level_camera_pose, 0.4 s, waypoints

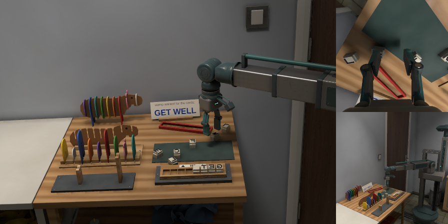R 99 822 1479, 0 100 0, -75 0 -66, 44. Camera 891, -3 45 89, 100 7 0
R525706620500600500425500434044

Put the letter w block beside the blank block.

R528707629500600500416501446044
